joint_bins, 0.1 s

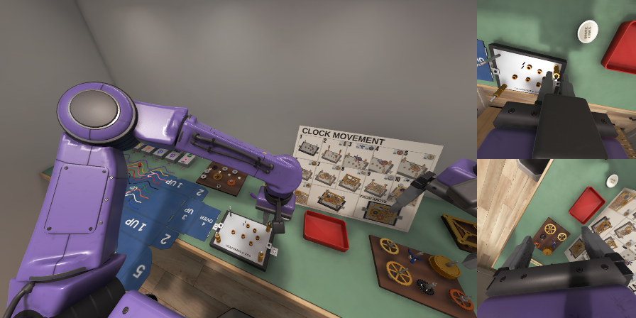R joints 155 60 60 115 82 130 -132, 370 -246 273, 0 0 -100, 69 72 0, 94. L joints 135 17 57 111 -31 -75 93, 399 21 88, 0 0 -100, 0 -100 0, 18. Torso joints 673. Base. Head 20 40. Camera 130 28 548, 72 26 -65, 34 -94 0

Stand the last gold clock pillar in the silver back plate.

128 128 128 128 128 128 128 255 129 133 128 126 131 121 125 49 128 128 128 128 128 128
